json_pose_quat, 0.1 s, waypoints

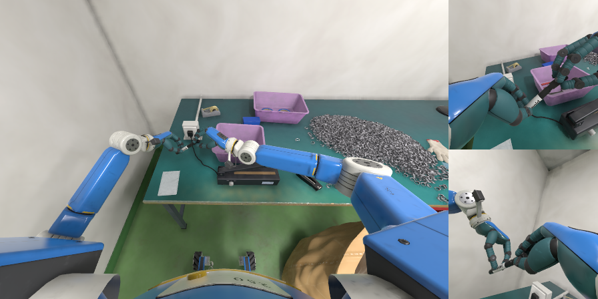R 566 115 302, 15 82 -55, 56 39 73, 4, tips 16 37 124, 22 54 125, 4 59 125. L 571 195 252, 0 -57 -82, -100 0 0, 6, tips 16 -38 122, 20 -58 124, 5 -59 124. Base. Head 0 49. Camera 132 1 754, 66 0 -75, 0 -100 0
{"right": {"position": [0.566, 0.115, 0.302], "rotation": [0.078, -0.296, -0.830, -0.467], "gripper": 0.004, "thumb": [0.016, 0.037, 0.124], "index": [0.022, 0.054, 0.125], "middle": [0.004, 0.059, 0.125]}, "left": {"position": [0.571, 0.195, 0.252], "rotation": [0.212, 0.675, -0.673, 0.213], "gripper": 0.006, "thumb": [0.016, -0.038, 0.122], "index": [0.020, -0.058, 0.124], "middle": [0.005, -0.059, 0.124]}, "base": [0.000, 0.000, 0.000], "head": [0.001, 0.850]}

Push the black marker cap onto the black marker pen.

{"right": {"position": [0.568, 0.114, 0.301], "rotation": [0.111, -0.281, -0.833, -0.463], "gripper": 0.000, "thumb": [0.015, 0.051, 0.119], "index": [0.021, 0.050, 0.124], "middle": [0.005, 0.048, 0.120]}, "left": {"position": [0.571, 0.194, 0.252], "rotation": [0.211, 0.679, -0.671, 0.212], "gripper": 0.000, "thumb": [0.019, -0.070, 0.106], "index": [0.020, -0.034, 0.111], "middle": [0.005, -0.049, 0.119]}, "base": [0.001, 0.000, 0.000], "head": [0.005, 0.850]}
